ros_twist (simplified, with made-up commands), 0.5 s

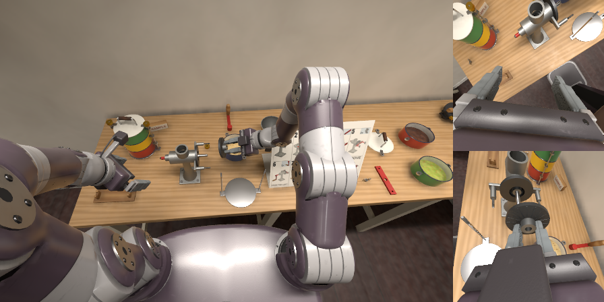R 473 -34 214, 24 77 -59, 92 2 39, 28. L 302 258 342, 42 -12 -90, -65 -73 -21, 94. Base. Head -3 56. Camera 14 -3 861, 56 -3 -83, -5 -100 0

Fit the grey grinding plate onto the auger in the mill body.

right_twist: {linear: {x: -0.013, y: 0.038, z: -0.027}, angular: {x: 0.39, y: 0.27, z: 0.17}}
right_gripper: {position: 0.000}
left_twist: {linear: {x: 0.000, y: 0.000, z: 0.000}, angular: {x: 0.00, y: 0.00, z: 0.00}}
left_gripper: {position: 0.094}
cmd_vel: {linear: {x: 0.000, y: 0.000}, angular: {z: 0.000}}
head: {pan: 0.00, tilt: 0.00}
